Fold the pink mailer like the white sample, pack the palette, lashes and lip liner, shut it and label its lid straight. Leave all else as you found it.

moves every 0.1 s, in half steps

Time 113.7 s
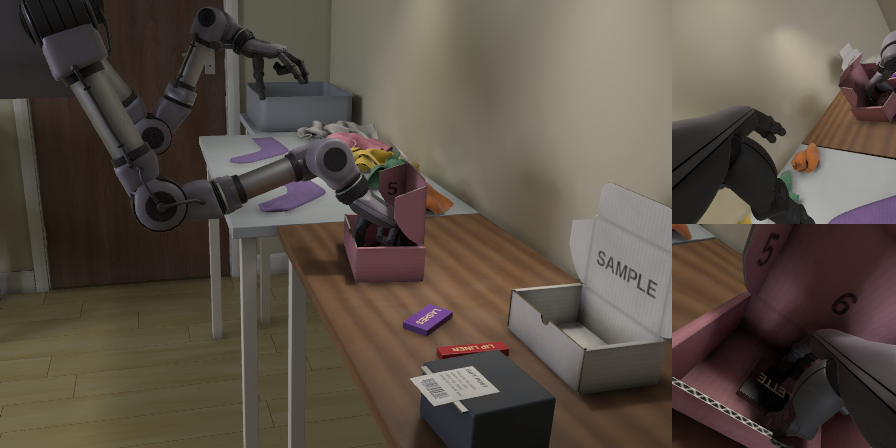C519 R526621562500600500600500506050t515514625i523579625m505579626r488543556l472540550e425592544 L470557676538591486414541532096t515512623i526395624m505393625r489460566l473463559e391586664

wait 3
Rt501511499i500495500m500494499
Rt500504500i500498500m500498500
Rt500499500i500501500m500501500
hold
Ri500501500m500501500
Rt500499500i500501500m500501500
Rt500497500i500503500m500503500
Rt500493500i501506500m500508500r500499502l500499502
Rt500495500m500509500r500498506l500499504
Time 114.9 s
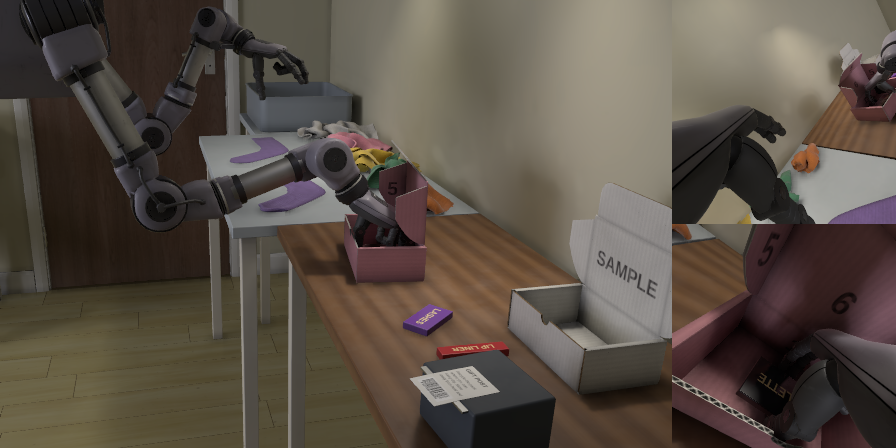C519 R526621562500600500600500506062t514508625i524585625m505584626r488542557l472540551e424592544 L470557676538591486414541532096t515512623i526395624m505393625r489460566l473463559e391586664

Ri500503500m500508500r500497507l500499504
Rr500498506l500499505
Rt501500500m500503499r500499504l500499504
Rr500500503l500499504
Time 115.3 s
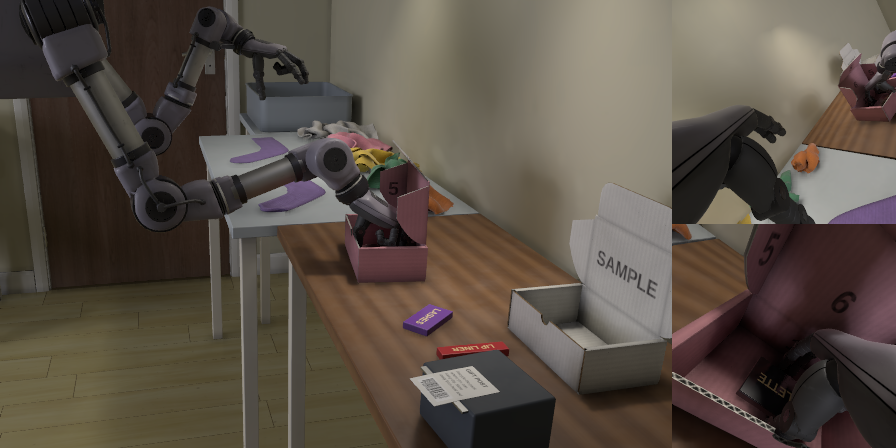C519 R526621562500600500600500506065t514508625i524587625m505589625r489540564l473539557e424592544 L470557676538591486414541532096t515512623i526395624m505393625r489460566l473463559e391586664

Rl500499503
R500498500t501498499m500501500
R500478500
R500450500m500500501
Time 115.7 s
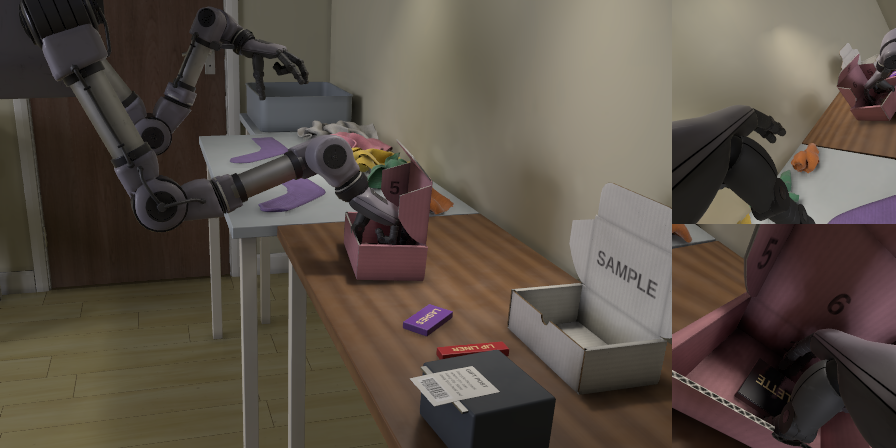C519 R526618562500600500600500506065t516508624i524587625m505589625r489540566l473538560e425592544 L470557676538591486414541532096t515512623i526395624m505393625r489460566l473463559e391586664

R502422500t500497500m500499500
R498410498
R467422492t499499500
R427450486t499501500m500499500
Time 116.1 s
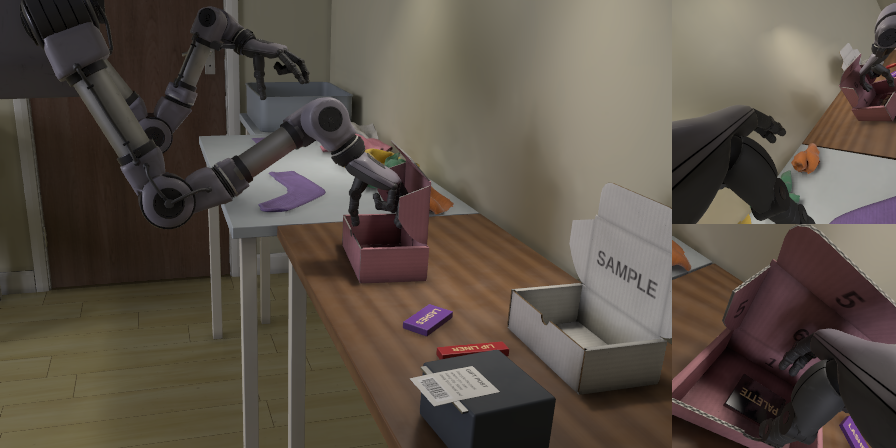C519 R524603561501600500600499506067t515505624i524587625m505588625r489540566l473538560e428590543 L471557676538591486414541532096t515512623i526395624m505393625r489460566l473463559e391586664

R402474473500504502500
R404484458500510502500
R441490427500520502500
R482496402500530502500
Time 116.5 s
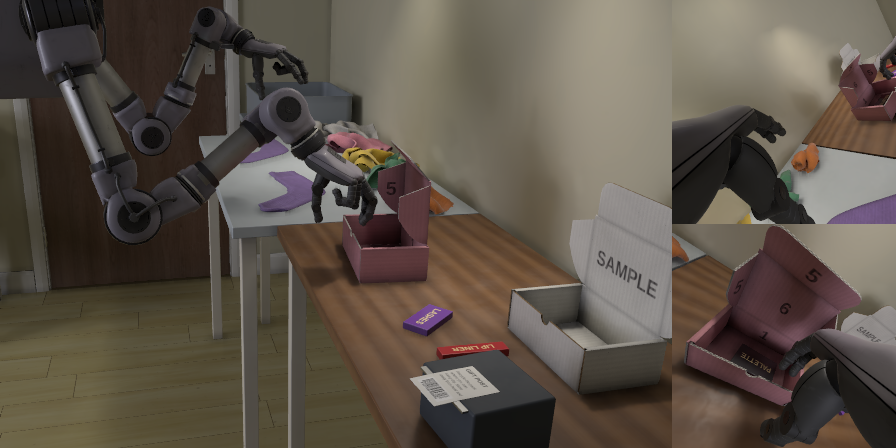C519 R506598549500600500600500496066t515506624i524587625m505587625r489540566l473538560e417594531 L470557676538591486414541532096t515512623i526395624m505393625r489460566l473463559e391586664

R510498386500536502500
R520498387500536500500
R536500393500536500500
R554502405500534500500
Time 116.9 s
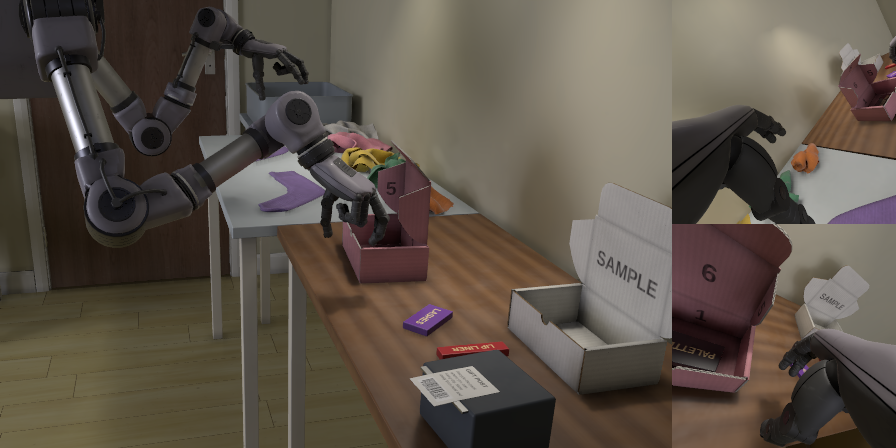C519 R510598529500600500596500473066t515506624i524587625m505587625r489540566l473538560e418584505 L470557675538591486414541532096t515512623i526395624m505393625r489460566l473463559e391586664

R573502415500532500500
R585502425500528500500
R588506429498526500500
R588508431498524498500
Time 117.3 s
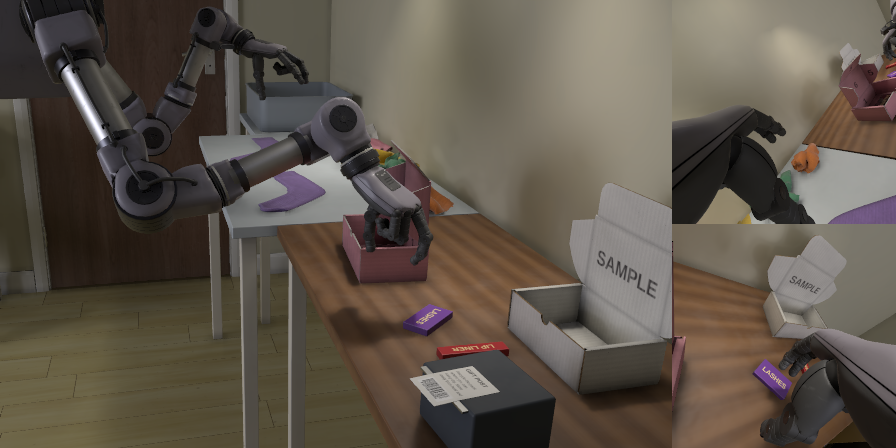C519 R527599511499600501588501453065t515506624i524587625m505587625r489540566l473538560e430577504 L470557676538591486414541532096t515512623i526395624m505393625r489460566l473463559e391586664

R579524438498522498500
R566542449498520500500
R541566470498512500500
R519582490
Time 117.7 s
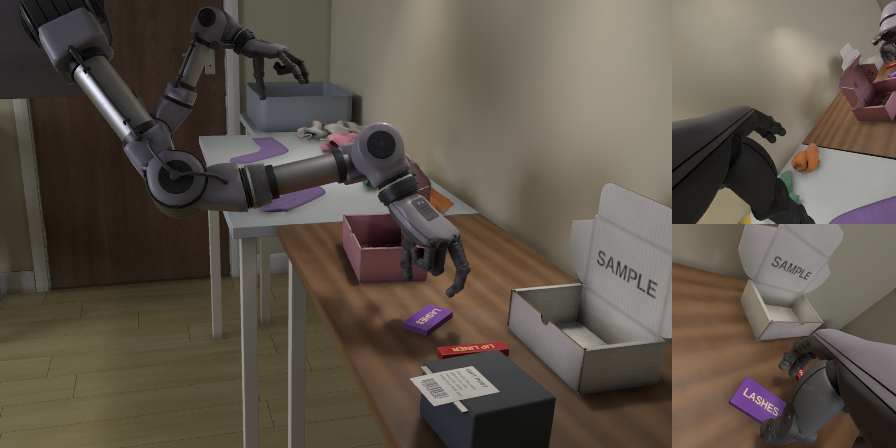C519 R542609500499600501580501440065t515506624i524587625m505587625r489540566l473538560e441574513 L470557676538591486414541532096t515512623i526395624m505393625r489460566l473463559e391586664

R502562500498500498500
hold
hold
R502500502
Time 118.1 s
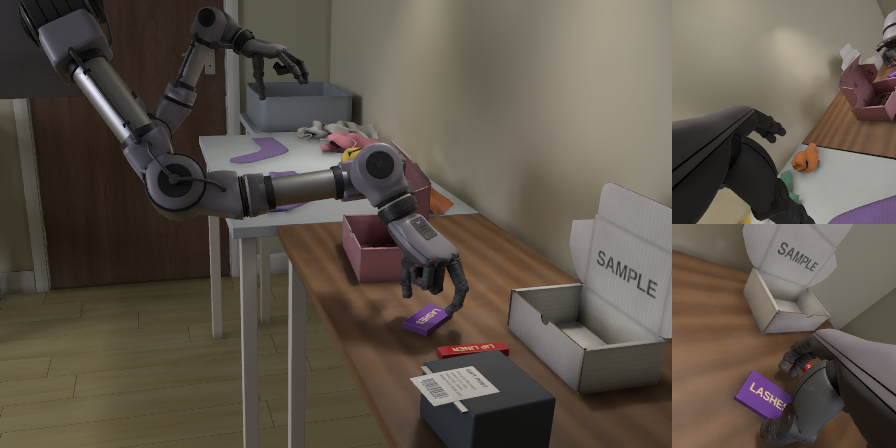C519 R542614500500600500580500440065t515506624i524587625m505587625r489540566l473538560e440576515 L470557676538591486414541532096t515512623i526395624m505393625r489460566l473463559e391586664

hold
hold
hold
R502502502
hold
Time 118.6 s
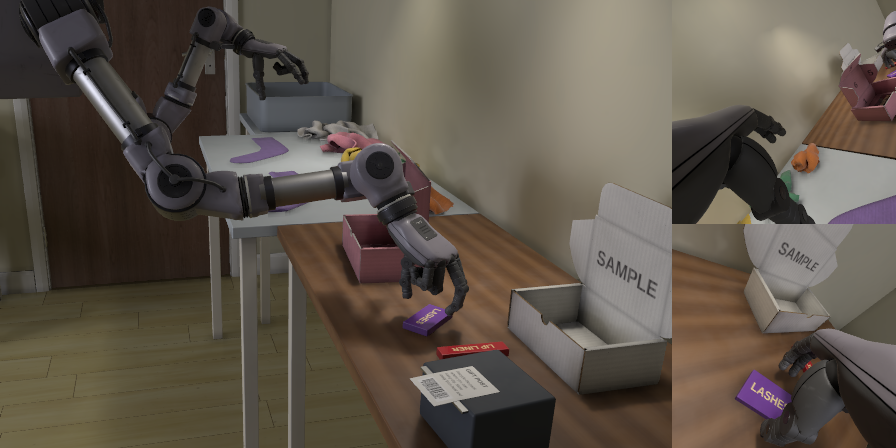C519 R542615500500600500580500441065t515506624i524587625m505587625r489540566l473538560e440576515 L470557676538591486414541532096t515512623i526395624m505393625r489460566l473463559e391586664

hold
hold
hold
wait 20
R500516498t500504500i500497500m500497500
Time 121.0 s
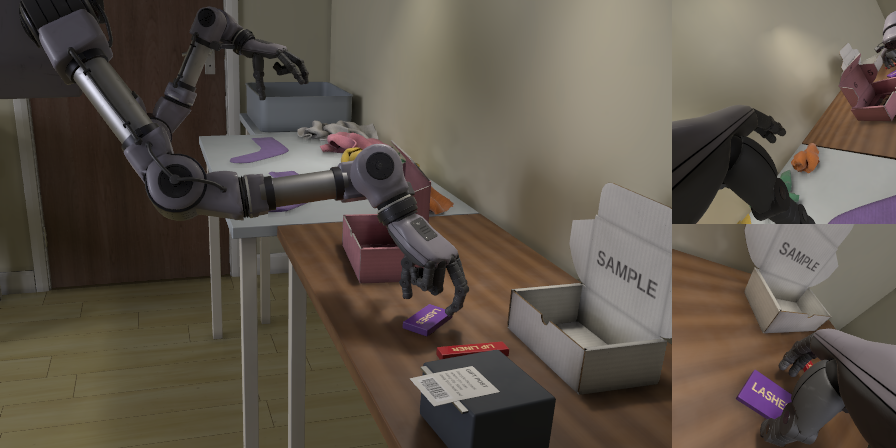C519 R542615500500600500580500441065t515506624i524587625m505587625r489540566l473538560e440576515 L470557676538591486414541532096t515512623i526395624m505393625r489460566l473463559e391586664

R500532496t500506500i500495500m500495500
R500536496m500495500
R500528498t500505500i500495500m500495500
R500514500t500505500i500495500m500495500
